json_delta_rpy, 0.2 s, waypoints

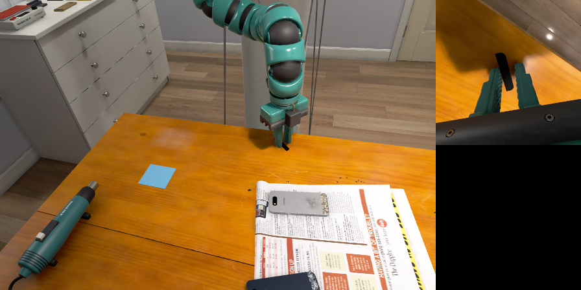R 530 144 762, -1 1 -100, -72 70 1, 19. Camera 1166 227 1316, -69 -29 -66, -31 95 -10

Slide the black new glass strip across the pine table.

{"arm": {"position": {"x": -1.8, "y": 0.5, "z": -4.4}, "rotation": {"roll": 0.2, "pitch": 0.4, "yaw": -0.5}}}
